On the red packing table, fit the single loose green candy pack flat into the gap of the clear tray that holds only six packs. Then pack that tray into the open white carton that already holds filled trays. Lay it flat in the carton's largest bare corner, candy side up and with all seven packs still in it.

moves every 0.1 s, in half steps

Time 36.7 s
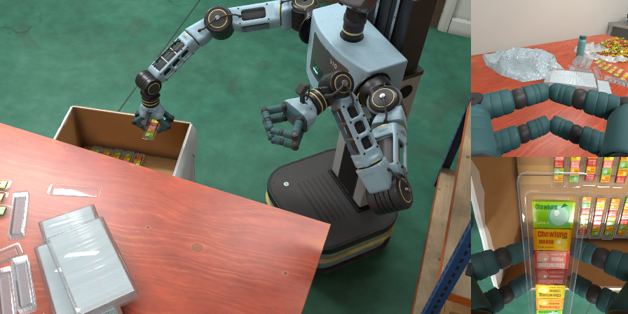C549 R433880615500600500401500517027t519480609i519523609m481524609r481477609e491790651 L522747482424517437436500577000t519506609i519493609m481494609r481507609e601790477

R500540500e500542494 L502542500e502540500
R500550500e500554494 L502552500e504550500
R502558500e500562494 L502558502e506556500
R502556500e500560494 L502556502e502556500
R502554500e500558496 L502554502e500556500
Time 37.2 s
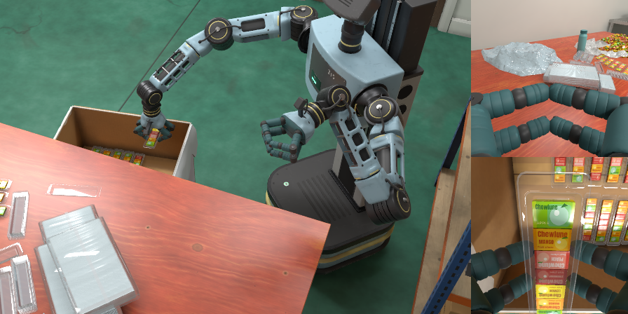C549 R432891615500600500401500517027t519480609i519523609m481524609r481477609e491801651 L522758482424517437436500577000t519506609i519493609m481494609r481507608e602800477

R502554502e500558496 L502556500e500556500
R502552502e500556498 L502552500e498554500
R502556502e500558496 L502556500e500556500
R502556500e500560496 L502556502e498558500
R502556500e500560496 L502558502e498558500
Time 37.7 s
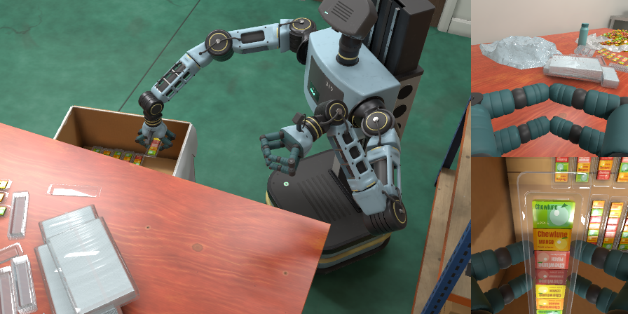C549 R433903615500600500401500517027t519480609i519523609m481524609r481477609e491812651 L522771482424517437436500577000t519506609i519493609m481494609r481507608e602812477

R502554500e500560496 L502556502e498558500
R502552500e500558498 L502552502e498554500
R502552500e500558498 L502552500e498556500
R502554500e500558498 L502554500e498556500
R500554502e500558498 L502554500e498558500
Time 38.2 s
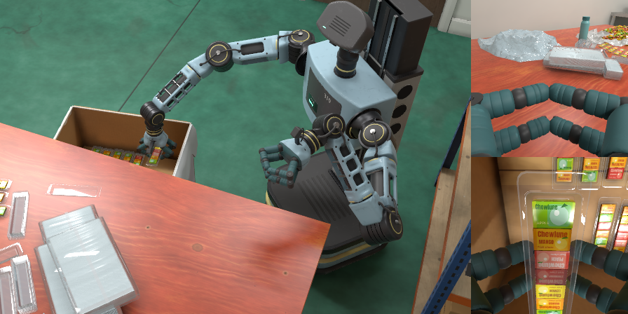C549 R433915615500600500401500517027t519480609i519523609m481524609r481477609e491824651 L522782482424517437436500577000t519506609i519493609m481494609r481507608e602824477

R500556502e500560496 L502556502e498558500
R502556500e500562496 L502558502e498560500
R502554500e500558498 L502556502e498558500
R502554500e500560498 L500556500e498558500
R502554502e500558498 L500554500e498556500
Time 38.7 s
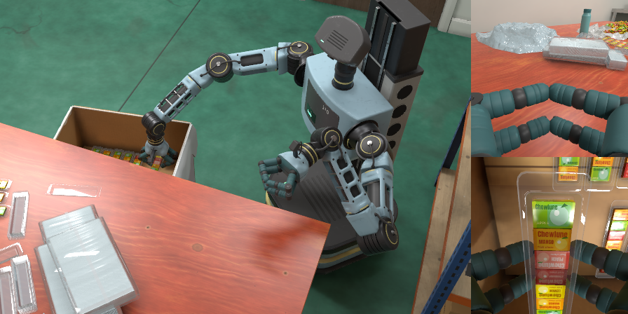C549 R433927615500600500401500517027t519480609i519523609m481524609r481477609e491837651 L522795482424517437436500577000t519506609i519493609m481494609r481507608e602837477

R502554500e500558496 L502552500e498554500
R502552500e500556498 L502552502e498554500
R500546500e500552500 L502548502e494552500
R500538502e500546502 L502540502e490548500
R500528502e500534502 L502528500e490536500
